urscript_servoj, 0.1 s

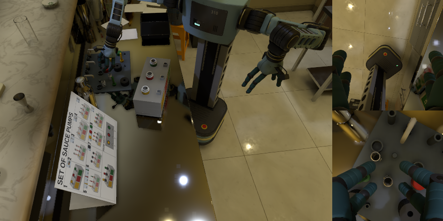R joints 105 82 -118 111 -116 62 -30, 498 -428 113, 40 -17 -90, -40 -92 0, 32, tips 18 -24 131, 19 24 131, -19 25 131, -19 -25 131. L joints 126 72 -101 99 -75 112 -15, 422 379 338, 0 0 -100, 73 -69 0, 112, tips 19 66 131, 19 -66 131, -19 -66 131, -19 66 131. Torso joints 689. Base. Camera 1162 379 1000, -52 -31 -80, -51 86 0
servoj([1.8323, 1.4347, -2.0553, 1.9307, -2.0161, 1.0897, -0.5305]) # right
rq_move(181) # right
set_thumb([0.018, -0.024, 0.131]) # right
set_index([0.019, 0.024, 0.131]) # right
set_middle([-0.019, 0.025, 0.131]) # right
set_ring([-0.019, -0.025, 0.131]) # right
servoj([2.2033, 1.2597, -1.7553, 1.7226, -1.3058, 1.9549, -0.2618]) # left
rq_move(0) # left
set_thumb([0.019, 0.066, 0.131]) # left
set_index([0.019, -0.066, 0.131]) # left
set_middle([-0.019, -0.066, 0.131]) # left
set_ring([-0.019, 0.066, 0.131]) # left
set_torso([0.689])
set_base([0.000, 0.000, 0.0000])

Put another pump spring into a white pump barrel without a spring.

servoj([1.8220, 1.4362, -2.0600, 1.9314, -2.0277, 1.0769, -0.5244]) # right
rq_move(180) # right
set_thumb([0.018, -0.025, 0.131]) # right
set_index([0.019, 0.025, 0.131]) # right
servoj([2.2038, 1.2604, -1.7552, 1.7239, -1.3060, 1.9554, -0.2614]) # left
set_base([0.000, 0.000, 0.0002])
